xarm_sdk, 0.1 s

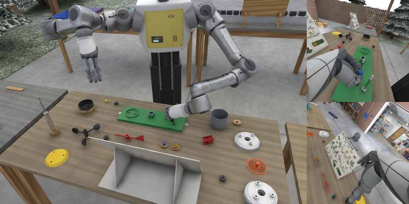R 566 -301 413, 0 0 -100, 97 26 0, 104, tips 9 -10 133, 25 112 135, 6 113 135, -11 113 131. L 454 19 84, -69 -11 -72, -21 98 5, 11, tips 16 -35 134, 25 -62 136, 6 -63 135, -11 -57 131. Base. Camera 1393 -18 847, -80 -5 -59, -1 100 -7
right.set_servo_cartesian([565.6, -300.9, 413.4, 180.0, -0.2, 105.0])
right.set_gripper_position(850)
right.move_thumb(8.7, -10.1, 133.0)
right.move_index(24.9, 112.4, 134.9)
right.move_middle(6.5, 112.8, 135.3)
right.move_ring(-11.4, 113.2, 131.3)
left.set_servo_cartesian([454.3, 18.6, 83.5, 176.2, -44.0, -165.4])
left.set_gripper_position(90)
left.move_thumb(16.0, -35.3, 134.3)
left.move_index(25.0, -62.4, 135.6)
left.move_middle(5.9, -62.5, 135.5)
left.move_ring(-11.2, -56.8, 131.4)
base.move(0.0, 0.0, 0.0)

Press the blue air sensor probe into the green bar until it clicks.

right.set_servo_cartesian([565.5, -300.8, 413.5, 180.0, -0.2, 105.0])
right.move_thumb(8.8, -9.9, 133.1)
right.move_index(24.9, 112.2, 134.9)
right.move_middle(6.5, 112.7, 135.4)
right.move_ring(-11.4, 113.0, 131.4)
left.set_servo_cartesian([454.4, 18.4, 81.9, 176.3, -42.5, -165.5])
left.set_gripper_position(0)
left.move_thumb(16.0, -57.3, 126.4)
left.move_index(23.0, -48.4, 130.1)
left.move_middle(5.9, -57.0, 132.0)
left.move_ring(-11.2, -57.5, 131.4)
